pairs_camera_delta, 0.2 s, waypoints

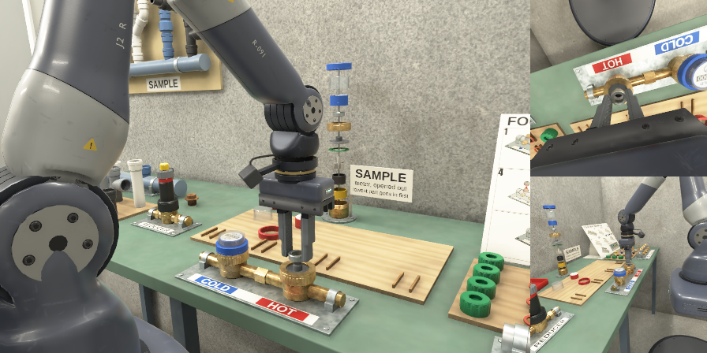R 52 119 610, 4 97 22, -81 -10 58, 27. Base. Camera 340, -4 -97 -23

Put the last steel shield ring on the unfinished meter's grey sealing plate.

position x=+0 y=+7 z=+2 grip=-10
